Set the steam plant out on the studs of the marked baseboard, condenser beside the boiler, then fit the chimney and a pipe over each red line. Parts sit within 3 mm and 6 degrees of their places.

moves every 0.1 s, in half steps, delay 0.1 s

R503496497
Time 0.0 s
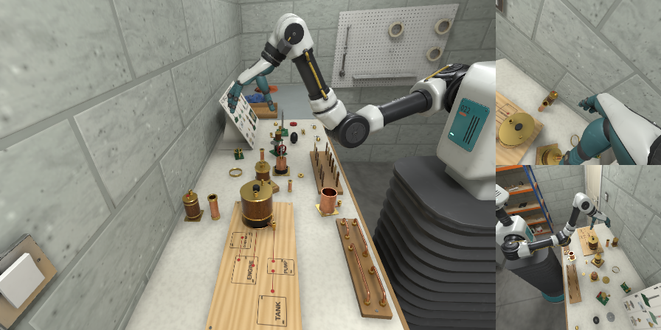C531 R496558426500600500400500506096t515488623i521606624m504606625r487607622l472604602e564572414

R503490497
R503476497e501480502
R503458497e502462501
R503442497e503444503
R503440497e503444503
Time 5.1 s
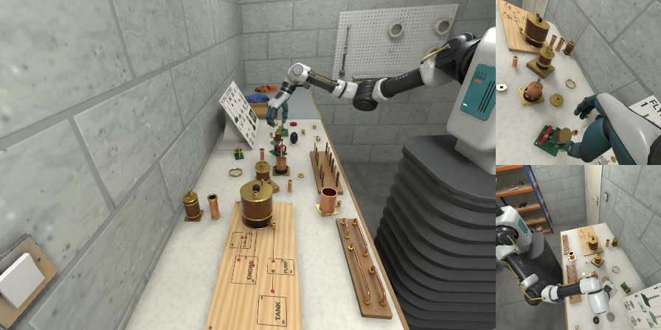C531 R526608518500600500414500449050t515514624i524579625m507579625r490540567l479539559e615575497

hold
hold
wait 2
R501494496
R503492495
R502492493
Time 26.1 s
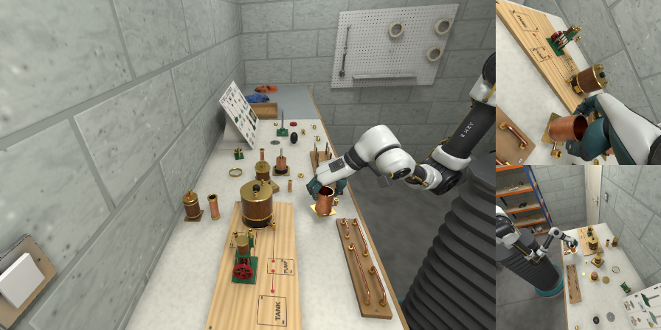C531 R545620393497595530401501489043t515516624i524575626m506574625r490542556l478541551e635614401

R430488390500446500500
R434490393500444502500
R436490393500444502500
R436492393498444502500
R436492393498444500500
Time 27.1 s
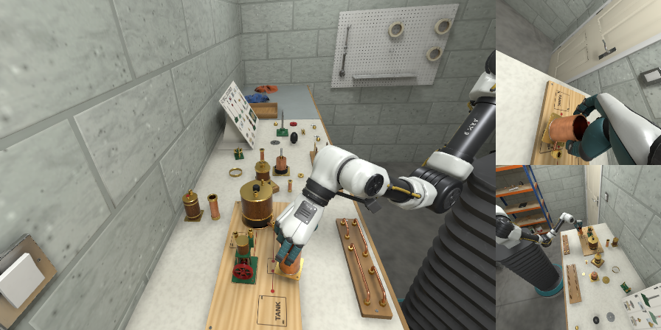C531 R511617340475595517448501414043t515516624i524575626m506574625r490542556l478542551e605597372

R448502414498468500500
R457508430498476502500
R474520458
R490526480
R501522496500500500500
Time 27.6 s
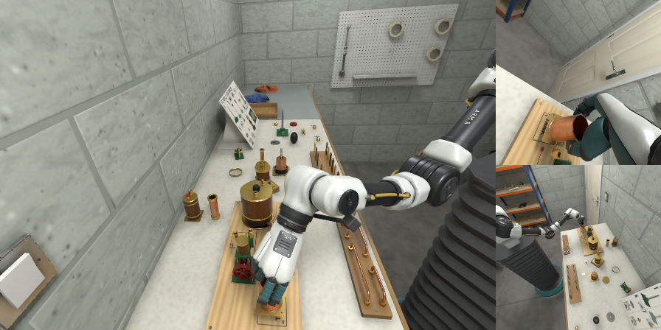C531 R501621325472595511464501407043t515516624i524575626m506574625r490542556l478542551e595586366

hold
hold
hold
hold
hold
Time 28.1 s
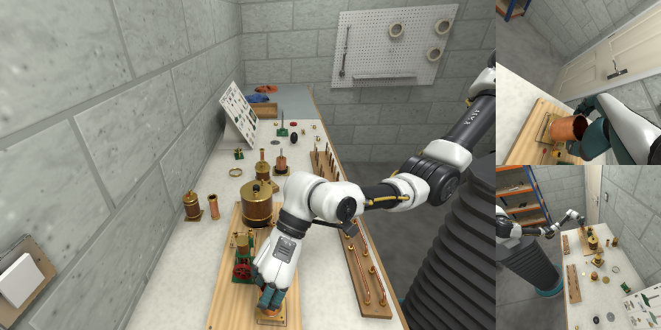C531 R501622325473596511464501407043t515516624i524575626m506574625r490542556l478542551e595586366

R504496501
R506494501
R506494501
hold
hold
hold
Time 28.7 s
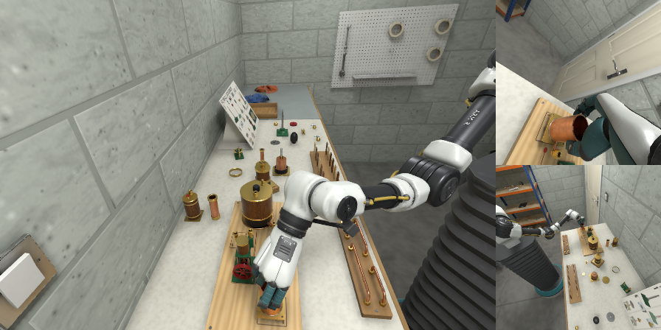C531 R501622326473596511464501407043t515516624i524575626m506574625r490542556l478542551e596586366

R502498498
R502500498498500498500
R503500496
R502500498498500498500
R504502499
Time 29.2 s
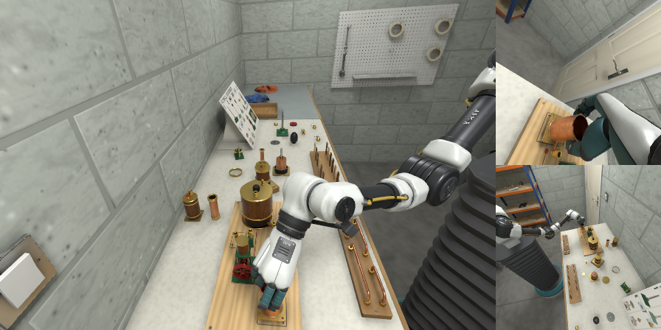C531 R501623325474596510464500407043t515516624i524575626m506574625r490542556l478542551e595586366

R504504499
R504506499
R502506498
R502506498
R502504498t500524495i498487497m501489497r500501500
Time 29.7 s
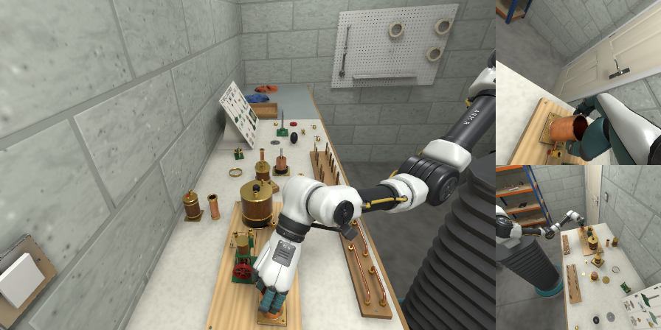C531 R501626325474596510464500407043t515516624i524575626m506574625r490542556l478542551e595586366

R504504499
R504506499
hold
hold
hold
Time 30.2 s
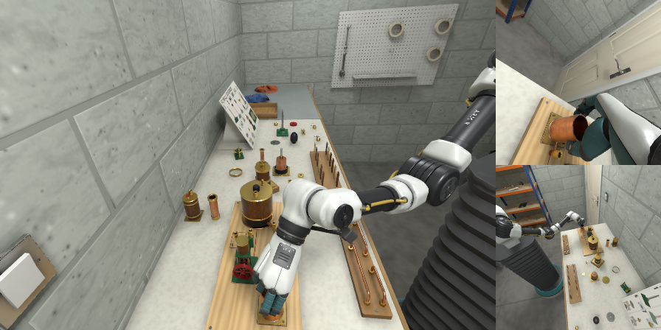C531 R502627325474596510464500407044t514516624i524574625m507574625r490543556l478542551e596586366

R502500500t501520496i499490498m500491497
Rt500508499i499496499m500497499
Rt500499500i500501500m500501500
Rt500497500i500503500m500503500
Rt500496500i500505500m500505500
Rt500487500i500514500m500516500r500500503l500499501
Rt501490500m500513500r500499504l501498505
Rt501495500i500507500m499508500r500496505l500498504
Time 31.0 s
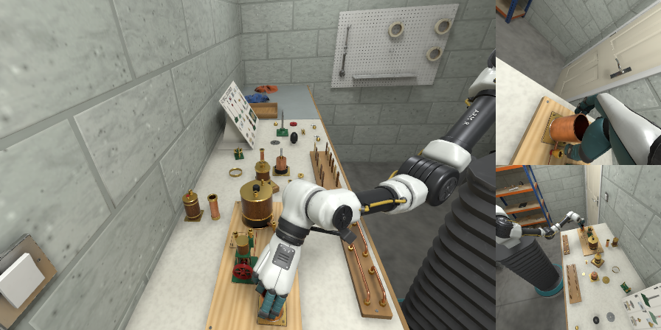C531 R501628325474596510464500407069t514504625i524588625m507588625r490543558l478541552e596586367

R502494498r500498505l501498506
R502478498r500500504
R500456498r500501503l501500504
R495434495r500500502l500500502
R484422489
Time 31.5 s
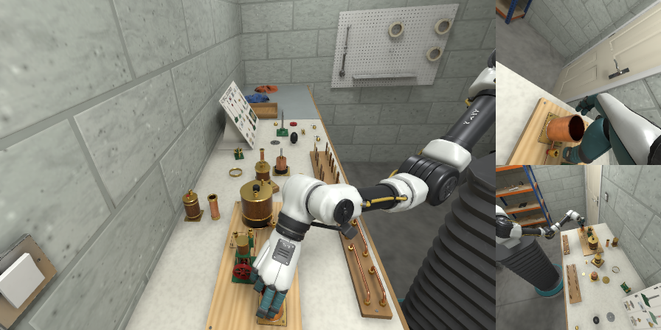C531 R501621325474596510464500407071t515504625i524589625m506590625r490541565l479539559e595585366

R469422482r500499501
R456430475
R454456476r500500501
R461480480
R480496488
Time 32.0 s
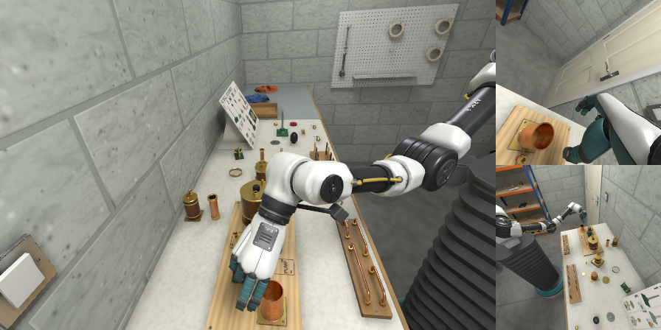C531 R491609320475596510464501407071t515504625i524589625m506590625r490540566l479539559e585569362

hold
hold
hold
hold
hold
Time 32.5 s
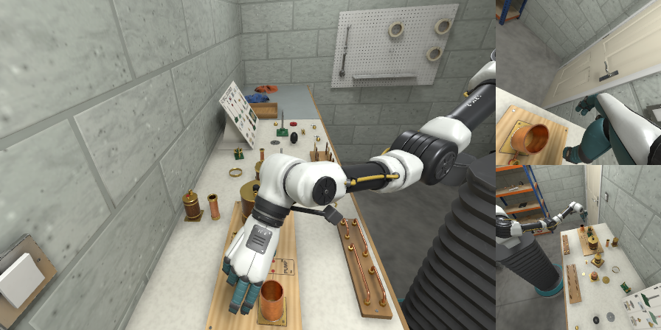C531 R490609320474596510464500407071t515504625i524589625m506590625r490540566l479539559e584567362

hold
R504498499
hold
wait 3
B504496500
B512489499
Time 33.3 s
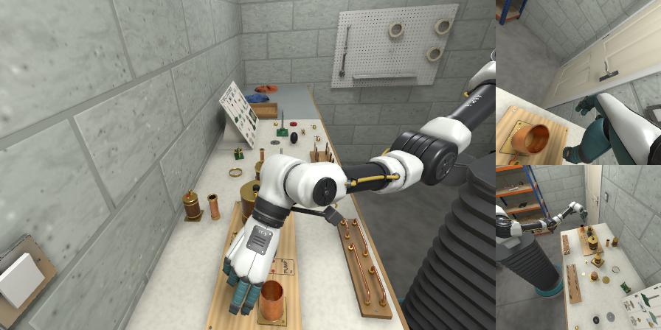C531 R490609320474596510464500407071t515504625i524589625m506590625r490540566l479539559e584568362

B522480499
R491502504500500498500 B530473499
R489504504 B536467499
B541463498
B542462498
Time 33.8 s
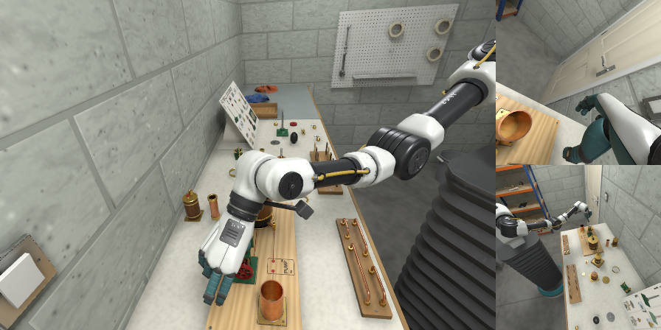C531 R473609326475596511464501407071t515504625i524589625m506590625r490540566l479539559e563567369

B540463498
B535467498
B530472498
B522480499
B513489499
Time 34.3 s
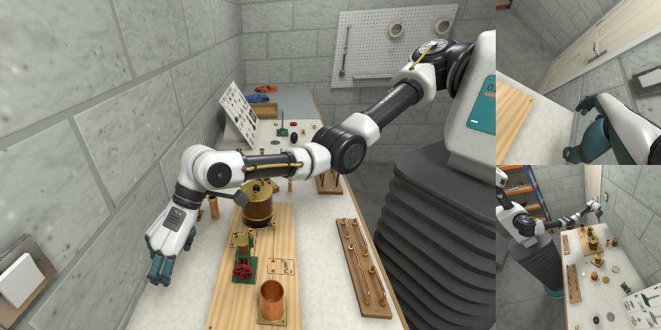C531 R448609336475596511463501407071t515504625i524589625m506590625r490540566l479539559e542568377

hold
hold
hold
hold
hold
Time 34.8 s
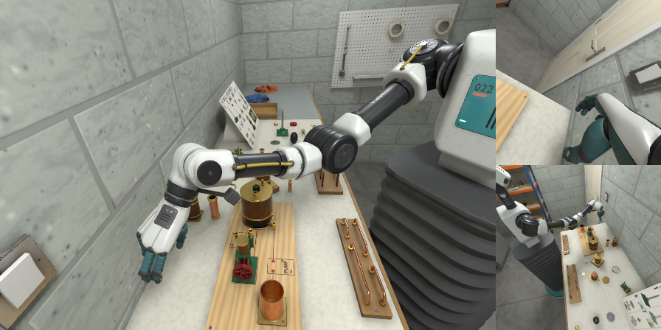C531 R447608336474596511463501407071t515504625i524589625m506590625r490540566l479539559e540567377

hold
hold
hold
hold
hold
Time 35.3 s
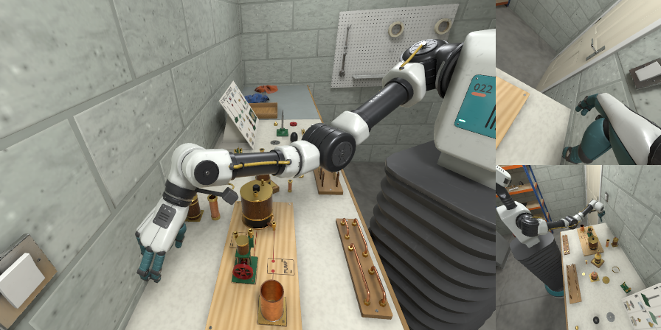C531 R446609337475596511463501407071t515504625i524589625m506590625r490540566l479539559e540567377

hold
R505488515500502500500
R509478536500506500500
R519480563500510500500
R524488580500512500500
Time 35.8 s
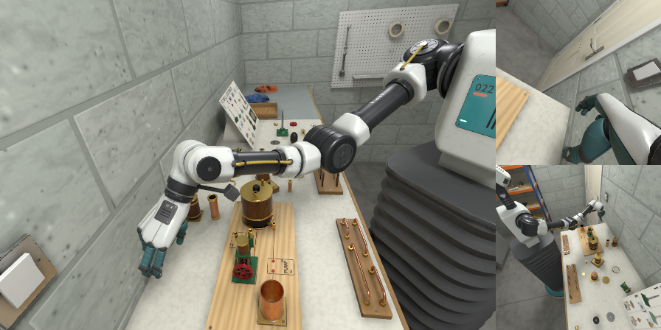C531 R447607341475596511461501408071t515504625i524589625m506590625r490540566l479539559e542573381

R527498595500516502500
R526502602500518502500
R521508608502520500500
R512506608502522500500
R502506608502524500500
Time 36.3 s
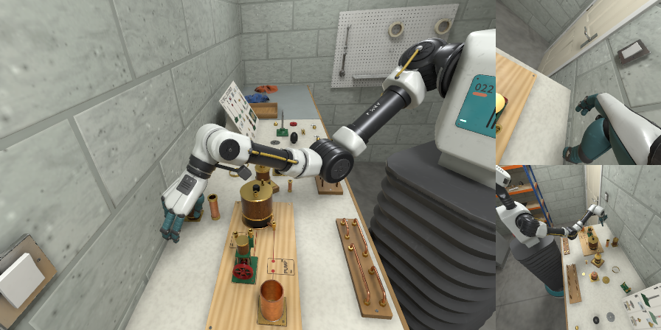C531 R452608365476596515448500415071t515504625i524589625m506590625r490540566l479539559e547587396

R494506607500524500500
R482506605500522500500
R474506605502522500500
R467506602502522500500
R463506599502520502500
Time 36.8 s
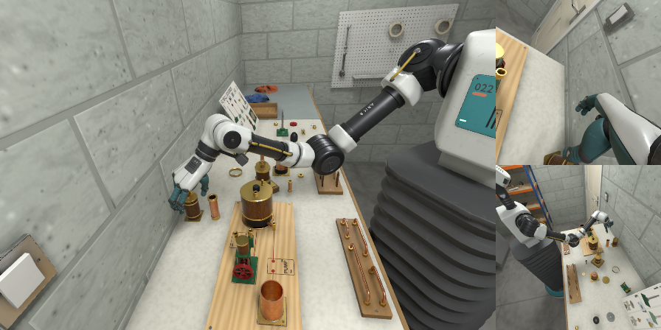C531 R448610391479596520433500426071t515504625i524589625m506590625r490540566l479539559e546589412

R463508587500516502500
R470512576500512502500
R480518553500508500500
R487518534502506500500
R495512513
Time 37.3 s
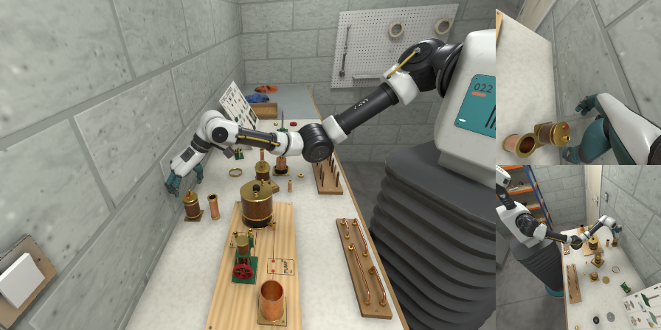C531 R440614410481596522425500434071t515504625i524589625m506590625r490540566l479539559e543585420

R499502504502502502500
hold
hold
hold
hold
hold
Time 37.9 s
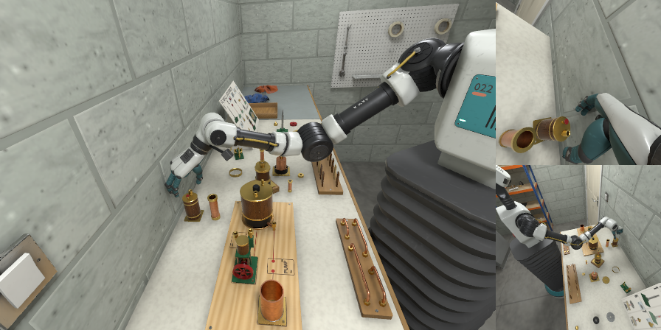C531 R439615411481595523424500435071t515504625i524589625m506590625r490540566l479539559e543585420

R502494498
hold
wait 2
R504508499500502500500
R504522499500504500500t500506500i500497500m500497500r500500499
R507536497500504500500t500502500i500498500r499500500
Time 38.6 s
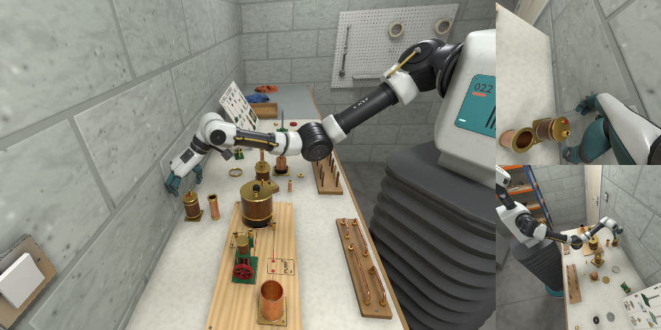C531 R440616411481595523423500436070t515504625i524589625m506590625r490540566l479539559e544586420

R504538499500504502500t500508500i500496500m500496500r500500499l500500499
R504538499t500499500i500500499m500499500r500500501l501500500
R504534499500502500500i500501500m500501500
R502524498l500500501
R502518498
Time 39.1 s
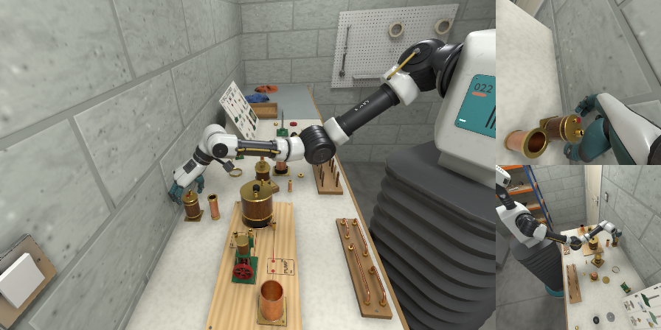C531 R440626411481596523422500438065t515507625i524587625m506587625r490540566l479539559e545588419

R502508498
hold
hold
hold
Rt500504500i500495500m500495500
hold
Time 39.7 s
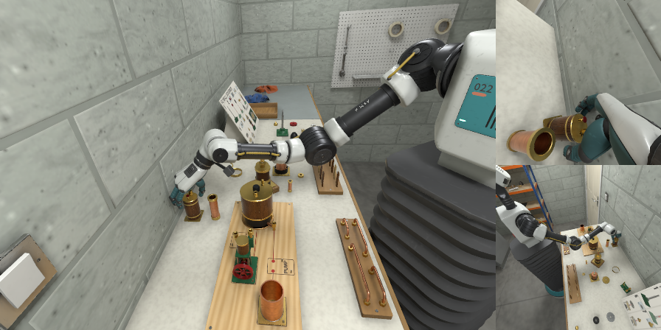C531 R440628411481595523422500438064t515507625i524587625m506587625r490540566l478539560e545588419

Rt500504500i500495500m500495500
Rt500504500i500495500m500495500
Rt500504500i500495500m500495500
Rt500504500i500495500m500495500
Rt500504500i500495500m500495500
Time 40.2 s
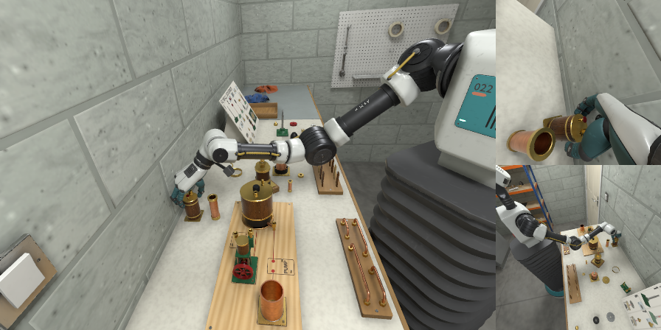C531 R440628411481595523422500438049t515514625i524578625m506578625r490540566l478539560e545588419

Rt500504500i500495500m500495500
Rt500501500i500499500m500499500
Rt500510499i499496500m500497499r500500498l501500498
Rt501519497i499492499m500493498r500500497l501500497
Rt502524495i499489498m500490497r500500497
Rm500490497r500500497l501500497
Rt502524494i499486497m500487496r500500497
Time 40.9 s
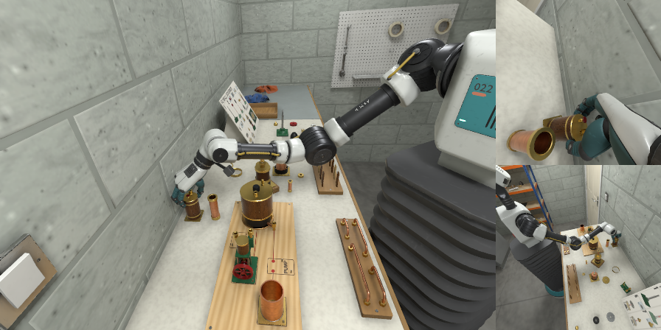C531 R440628411481596523422500438044t515517624i524576626m506576625r490540562l479539556e545588419

Rt502524495r500500497l501500498
Rr500500497l500500498
hold
Ri498488498m500488497r500501497l500500498
R504482499
R504462499
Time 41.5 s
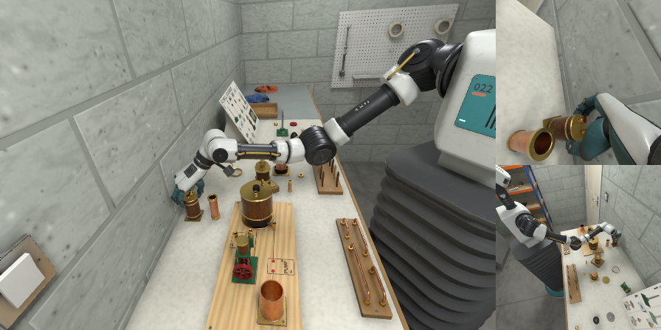C531 R440628411482596523422500438044t515516624i524576625m506575625r491541558l479539553e545588419

R503442486i499487498r499501498l500501499
R505434460
R511444429
R514462403r500502499l500501499
R519478390
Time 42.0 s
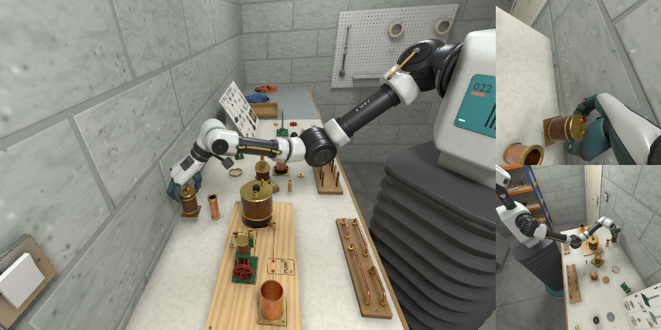C531 R441617400481595523422500438044t516516624i524575626m506575625r490542556l478540552e545587412

R524484384500502500500
R542486396
R564486410
R589488437
R606488465
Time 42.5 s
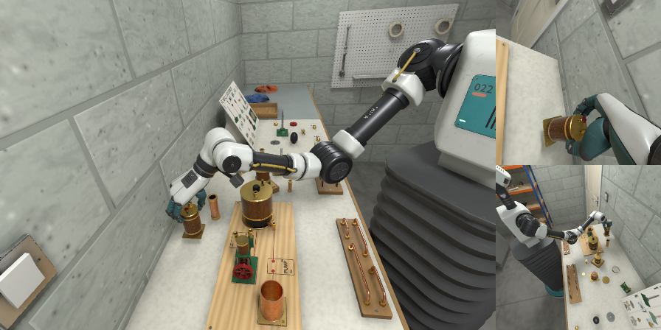C531 R452614376481595523421500438044t516516624i524575626m506575625r490543556l478541551e553593396

R614490489500502498500
R615492503
R608498510
R593506511
R568516509
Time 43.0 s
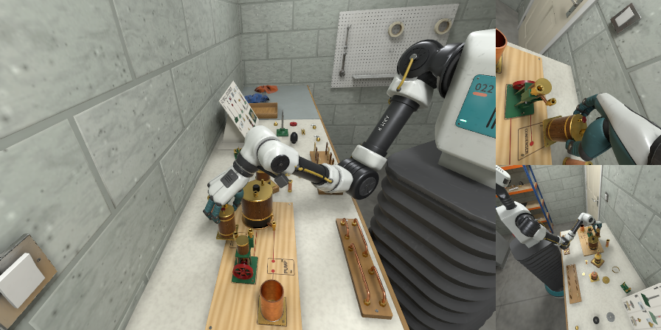C531 R478614376482596523421500439044t516516624i524575626m506575625r490543556l478541551e572605395

R536526505500500498500
R514524501
R504514499
hold
hold
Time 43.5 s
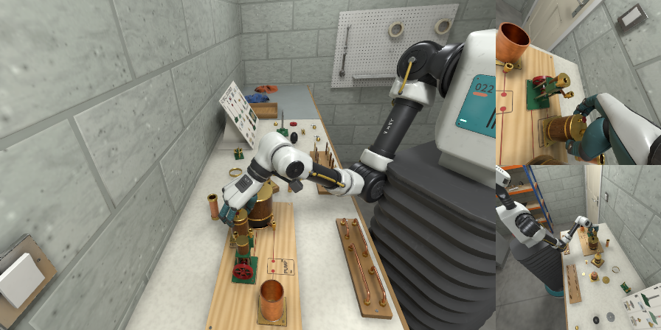C531 R483619377483596523421501439044t516516624i524575626m506575625r490543556l478541551e577608396

R502494498
hold
R502496498
R502500498498500500500
R502502500
R504502501
R504502501
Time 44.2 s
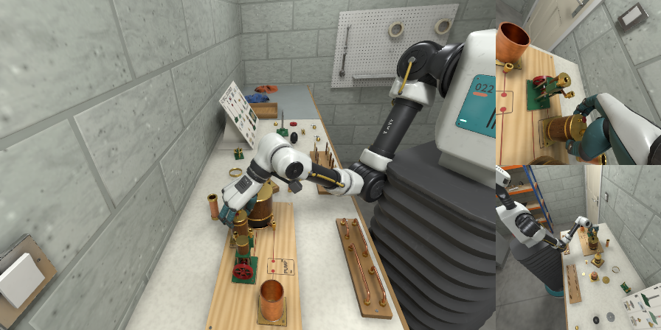C531 R482620377483596522421500439044t516516624i524575626m506575625r490543556l478541551e577608397

R504504499500500502500
R502506498
R502506498
R502506498
R504506499
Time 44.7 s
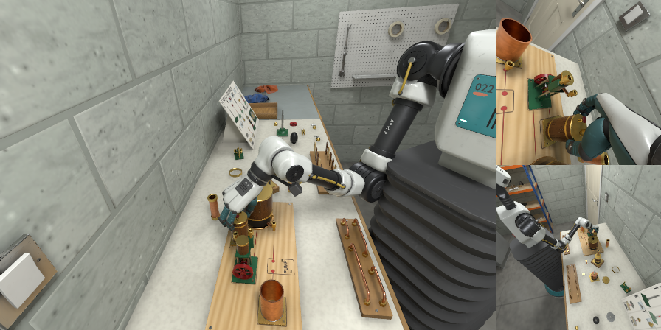C531 R482622377483596522421500439044t516516624i524575626m506575625r490543556l478541551e578609397

R502506498
R502506498
hold
hold
hold
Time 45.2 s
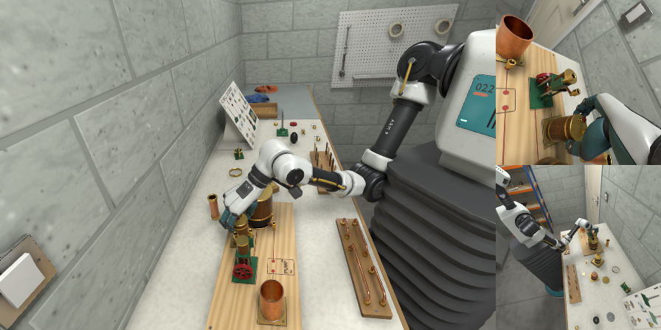C531 R483624377482596522421499439044t516516625i524575626m507575625r490543556l478541551e579609397

R502500498t502519497i498490498m500491498l500501500
Rt501506499i499497499m500497499
Rt500499500i500501500m500501500l500499500
Rt500497500i501503500m500503500l500499500
Rt500495500i500505500m500505500
Rt500484500i500517500m500517500r500498504l501499503
Rt500488500i499514500m500515500r500499503
Rt500493500m500509500r500498507l501499506
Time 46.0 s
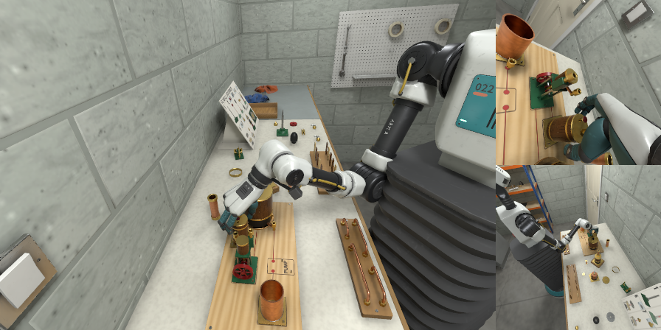C531 R483624377483596522421500439074t515502625i524591626m507590626r490542559l478540553e579609397

R502492498i500501500r500499504
R502474498r500500504l501499503
R502450498r500500502l500500502
R500422498r500500502l500500502
R501408506500502500500r500500502
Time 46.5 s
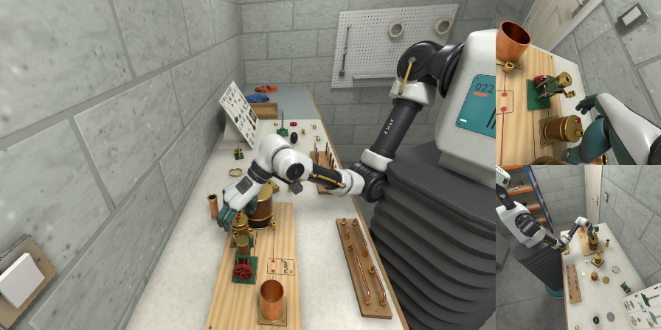C531 R483617377482596522421500439076t515501625i524592626m507592626r490541564l478539559e576607396

R493410537498512500500t500501500r500500502
R484430576496524497500r500499501
R475460609494538497500
R472486625494544499500
R474504629494550501500
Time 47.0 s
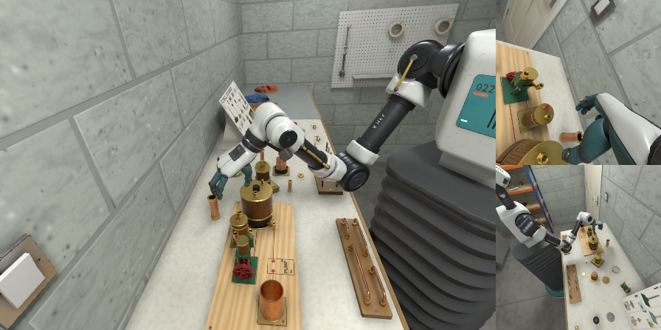C531 R478603396488597522409499458075t515502625i524592626m507592626r490540566l478539559e565604412

R474512627494554501500
R477514624492556500500
R478514618491554502500
R482514617493554503500
R485516615493556503500
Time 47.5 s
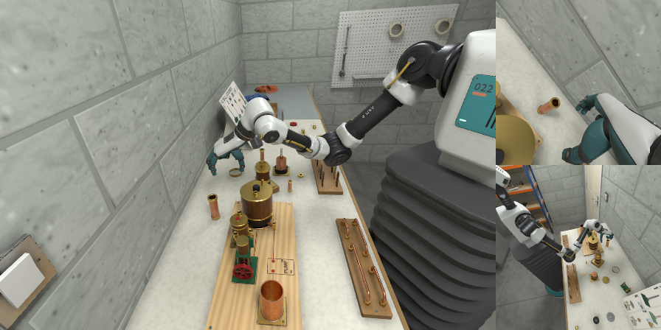C531 R472607426497598519400497502075t515502625i524592626m507592626r490540566l478539559e564599439

R491516612493556505500
R493514611495556505500
R498514609495556505500
R500514610495556505500
R504514611495556507500
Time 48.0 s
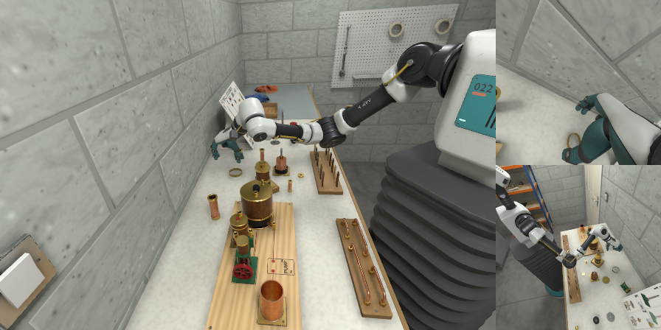C531 R471612453502599513412495547075t515502625i524592626m507592626r490540566l478539559e566591455

R505516613497556507500
R509516614497554507500
R515516617499554508500
R518516623499556508500
R520518624499554508500
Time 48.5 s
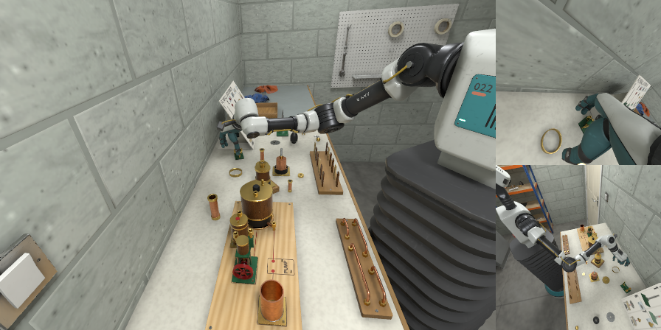C531 R473617482501600510443493582075t515502625i524592626m507592626r490540566l478539559e567582466

R521520626500552508500
R521520618501546506500
R519520605501538506500
R516520586501530504500
R513522561501522504500
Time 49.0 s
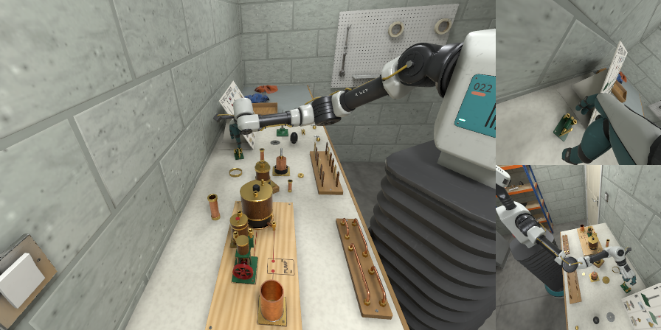C531 R477622510499600509476491597075t515502625i524592626m507592626r490540566l478539559e565578468

R509522538502514502500
R505514517502508500500
hold
hold
hold
